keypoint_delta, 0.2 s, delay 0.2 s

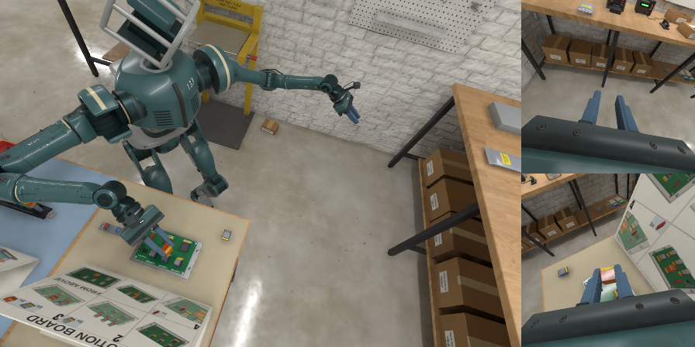R -174 759 224, 65 61 -45, -56 -1 -83, 23. L 537 767 840, 77 55 -33, -38 -1 -92, 27. Base. Camera 888, 11 83 55, 99 -13 0

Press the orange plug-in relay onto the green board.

R489506483503505535540505568 L500500500 B500500500
